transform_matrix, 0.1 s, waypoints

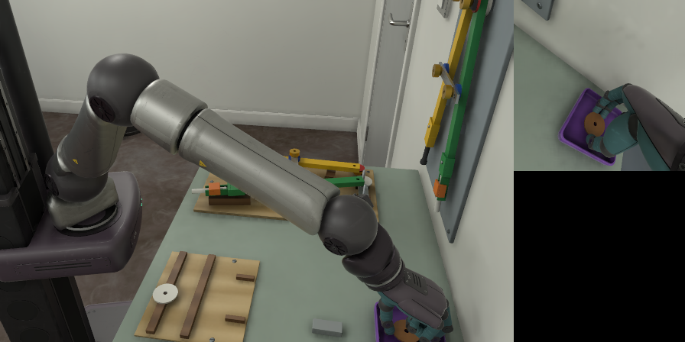R 611 -376 19, 0 0 -100, 96 -26 0, 34, tips 15 21 125, 24 70 125, 7 70 125, -10 42 57, -22 41 52. Base. Camera 334 -785 593, 9 83 -54, 99 -12 -1
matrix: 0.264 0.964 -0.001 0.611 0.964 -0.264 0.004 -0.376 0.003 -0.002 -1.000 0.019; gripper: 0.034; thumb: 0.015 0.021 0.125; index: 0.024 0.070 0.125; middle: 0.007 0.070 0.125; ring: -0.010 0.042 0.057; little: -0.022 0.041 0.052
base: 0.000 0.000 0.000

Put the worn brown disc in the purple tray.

matrix: 0.264 0.965 -0.001 0.610 0.965 -0.264 0.004 -0.376 0.003 -0.002 -1.000 0.019; gripper: 0.019; thumb: 0.015 0.027 0.123; index: 0.024 0.068 0.125; middle: 0.007 0.066 0.124; little: -0.021 0.041 0.052
base: -0.001 0.000 0.000
